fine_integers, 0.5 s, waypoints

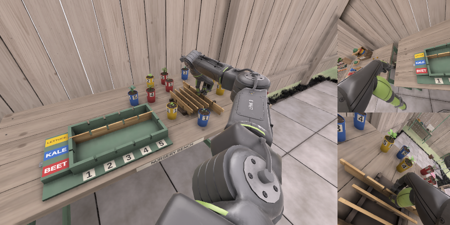R 289 -777 863, 6 7 -100, -49 -87 -9, 1, tips 15 40 124, 21 56 125, 3 56 125, -10 40 66, -22 39 60. L 426 -30 1124, 0 0 -100, -100 0 0, 96, tips 15 12 123, 21 -106 124, 4 -106 125, -13 -107 122, -28 -104 102. Base. Head -59 38. Camera 66 -78 1287, 41 -67 -61, -85 -52 0
28912,-77693,86256,-29548,7766,-575,92,1512,4036,12400,2076,5632,12511,276,5624,12531,-990,4004,6633,-2152,3915,5982,42571,-3020,112397,22227,-22200,-38,9600,1506,1197,12309,2109,-10566,12423,399,-10620,12530,-1253,-10688,12155,-2813,-10438,10221,0,0,0,-10249,6585

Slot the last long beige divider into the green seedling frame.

28841,-77760,87613,-29481,7764,-683,31,1661,5899,11716,2081,4755,12221,382,4882,12180,-976,4037,6626,-2096,3934,6035,42567,-3026,112395,22230,-22195,-36,9600,1506,1197,12309,2109,-10566,12423,399,-10620,12530,-1253,-10688,12155,-2813,-10438,10221,9,75,10,-10249,6585
